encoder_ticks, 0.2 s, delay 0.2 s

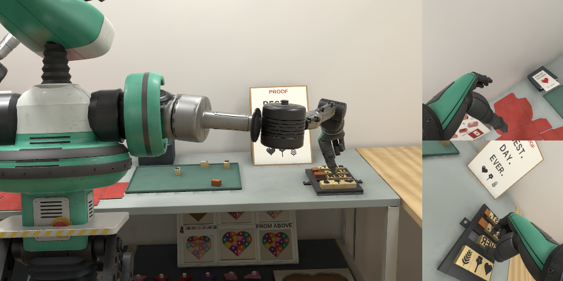R joints 112 110 -104 85 96 -48 -34, 387 -691 58, 2 -20 -98, 100 2 1, 17, tips 14 24 124, 15 69 125, 7 43 74, -10 41 66, -21 39 59. L joints 115 15 -55 73 58 -108 46, 587 50 401, 0 0 -100, -100 0 0, 96, tips 15 12 123, 21 -106 124, 4 -106 125, -13 -107 122, -28 -104 102. Torso joints 185. Base. Camera -1196 -367 551, 97 2 -25, 1 -100 -4
3318,3303,869,3016,3144,1508,1662,17,14,24,124,15,69,125,7,43,74,-10,41,66,-21,39,59,3355,2221,1426,2879,2712,819,2567,96,15,12,123,21,-106,124,4,-106,125,-13,-107,122,-28,-104,102,185,0,0,2048

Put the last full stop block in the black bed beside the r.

3350,3282,859,3055,3189,1468,1594,24,15,19,124,15,73,125,7,43,74,-10,40,66,-21,39,59,3357,2220,1426,2878,2713,819,2566,96,15,12,123,21,-106,124,4,-106,125,-13,-107,122,-28,-104,102,185,0,0,2048
